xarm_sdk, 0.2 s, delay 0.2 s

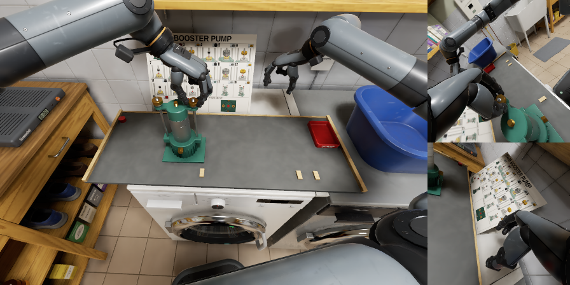R 624 -356 165, 0 -1 -100, 81 58 -1, 67, tips 16 5 124, 27 88 125, 6 89 125, -13 41 67. L 515 -44 237, -1 0 -100, 26 96 0, 17, tips 19 -28 123, 25 -63 126, 6 -61 123, -13 -40 62. Base. Head -12 52. Camera 125 -16 546, 61 -13 -78, -21 -98 0
right.set_servo_cartesian([623.9, -355.6, 164.8, -179.6, 0.2, 125.4])
right.set_gripper_position(597)
right.move_thumb(16.5, 4.6, 123.5)
right.move_index(27.3, 88.5, 125.2)
right.move_middle(5.6, 88.5, 124.7)
right.move_ring(-13.1, 40.5, 66.8)
left.set_servo_cartesian([515.5, -44.1, 237.2, -179.8, -0.5, 164.7])
left.set_gripper_position(149)
left.move_thumb(19.0, -28.5, 122.9)
left.move_index(24.9, -62.8, 125.5)
left.move_middle(5.6, -60.9, 123.4)
left.move_ring(-13.2, -40.2, 62.4)
base.move(0.0, 0.0, 0.0)
head.move(-12.0, 51.6)

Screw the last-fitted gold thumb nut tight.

right.set_servo_cartesian([623.4, -355.3, 165.3, -179.6, 0.2, 125.4])
right.set_gripper_position(603)
right.move_thumb(16.6, 4.0, 123.5)
right.move_index(27.7, 88.9, 125.2)
right.move_middle(5.6, 88.7, 124.7)
right.move_ring(-13.2, 40.3, 66.4)
left.set_servo_cartesian([515.3, -42.8, 237.3, -180.1, -0.8, 133.2])
left.set_gripper_position(12)
left.move_thumb(21.4, -66.6, 105.0)
left.move_index(22.9, -36.8, 114.5)
left.move_middle(5.6, -43.8, 115.6)
left.move_ring(-13.2, -40.2, 58.5)
